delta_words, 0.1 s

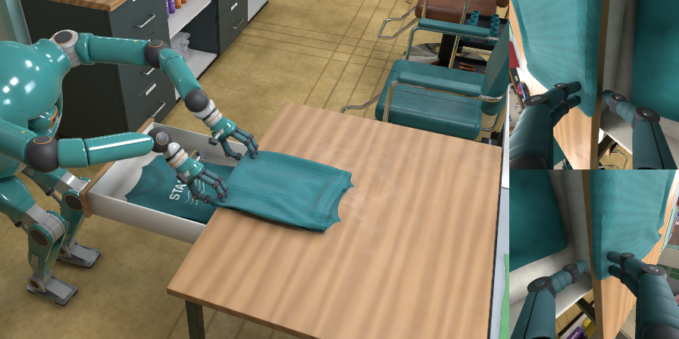R -104 1093 1177, 66 70 -27, 65 -71 -27, 28, tips 0 -18 143, 12 26 146, -12 28 146. L -18 1092 1375, 66 71 -26, -65 71 27, 29, tips 0 20 145, 12 -26 147, -12 -27 147. Base. Camera 1211, 0 64 77, 100 -1 0

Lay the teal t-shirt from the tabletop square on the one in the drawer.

R right 2 tipaway 0 close 3t500503500i500495499m500495499 L left 1 tipaway 0 close 4t500502501i500506499m500505499
